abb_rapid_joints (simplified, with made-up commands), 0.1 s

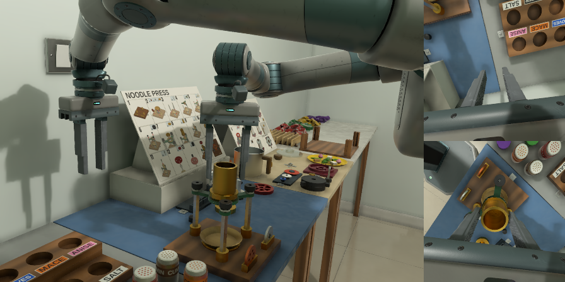R joints 76 4 -82 106 78 -100 161, 467 96 197, 0 0 -100, 88 48 0, 66. L joints 99 25 -118 66 -71 71 -151, 753 228 194, 0 0 -100, 12 99 0, 38. Torso joints 787. Base. Camera 151 808 449, 44 -87 -22, -89 -46 5
T_ROB_R: MoveAbsJ [76.3,4.1,-82.1,106.2,78.5,-100.2,161.2], v10, fine, tool0;
T_ROB_R: g_MoveTo 65.6;
T_ROB_L: MoveAbsJ [99.4,24.8,-118.4,65.9,-71.4,71.5,-151.0], v10, fine, tool0;
T_ROB_L: g_MoveTo 37.9;
Set_torso [786.6];
Set_base [0.0,0.0,0.0];

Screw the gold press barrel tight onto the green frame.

T_ROB_R: MoveAbsJ [77.0,4.1,-82.7,105.9,79.1,-99.6,150.2], v30, fine, tool0;
Set_base [-0.1,0.0,0.0];
